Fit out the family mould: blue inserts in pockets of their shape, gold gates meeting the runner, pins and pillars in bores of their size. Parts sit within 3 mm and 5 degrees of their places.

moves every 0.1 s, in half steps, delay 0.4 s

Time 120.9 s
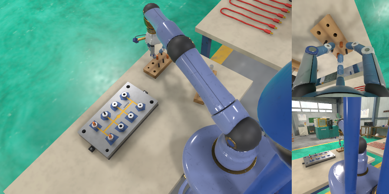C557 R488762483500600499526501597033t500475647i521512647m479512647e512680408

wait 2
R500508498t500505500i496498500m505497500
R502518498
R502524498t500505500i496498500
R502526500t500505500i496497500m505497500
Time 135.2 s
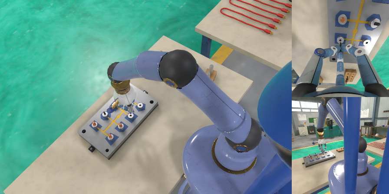C557 R456755399500600500457500590002t500492646i508505646m491505647e507642358

R500506500
R500506500
R500506500
R502508500
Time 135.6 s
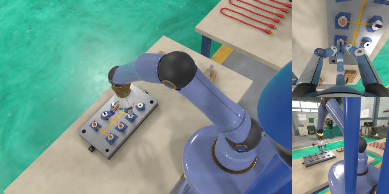C557 R456758398499600502457498590002t500492646i508505646m491505647e506643357

hold
hold
hold
R500500500
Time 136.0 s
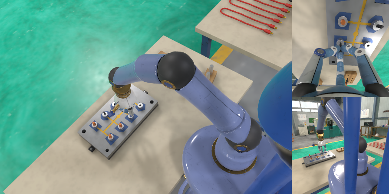C557 R456759398499600502457498590002t500492646i508505646m491505647e505643358

R500494500
R500490500
R500484500
R500484500
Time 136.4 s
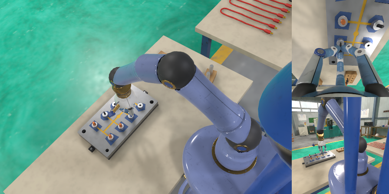C557 R456759398499600502457497590002t500492646i508505646m491505647e505643358

R500486500t500511494m518492489
R500490500
hold
hold
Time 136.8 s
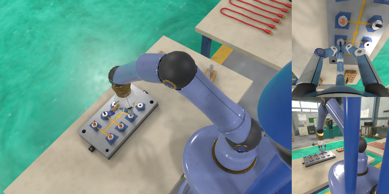C557 R456757398499600502457498590002t500492646i508505646m491505647e506642357

hold
hold
R500506500498500500500
R502510502498500498500
